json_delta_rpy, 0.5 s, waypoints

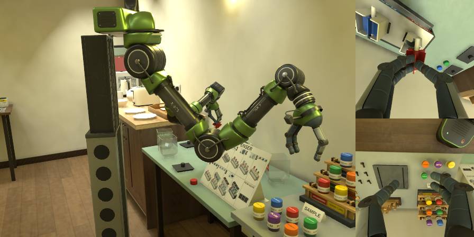R 563 -470 1161, 0 1 -100, -45 89 1, 65, tips 0 -41 145, 12 40 146, -12 40 146. L 489 648 1008, 26 17 -95, -69 72 -6, 0, tips 0 7 145, 12 -7 146, -12 -7 146. Base. Camera 124 -1396 1494, 5 97 -22, 100 -6 -4

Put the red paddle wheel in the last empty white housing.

{"right": {"rotation": {"roll": 0.1, "pitch": 0.0, "yaw": 0.0}, "thumb": {"thumb_x": 0.0, "thumb_y": 0.1, "thumb_z": 0.0}, "index": {"index_x": 0.0, "index_y": 0.3, "index_z": 0.0}, "middle": {"middle_x": 0.0, "middle_y": 0.3, "middle_z": 0.0}}, "left": {"position": {"x": 26.6, "y": -0.4, "z": -8.4}, "rotation": {"roll": -2.4, "pitch": 7.3, "yaw": -22.2}, "thumb": {"thumb_x": 0.0, "thumb_y": -18.2, "thumb_z": -9.2}, "index": {"index_x": 0.0, "index_y": 16.9, "index_z": -8.0}, "middle": {"middle_x": 0.0, "middle_y": 15.1, "middle_z": -7.8}}, "base": {"forward": 0.0, "left": -0.1, "turn_left": 0.0}}
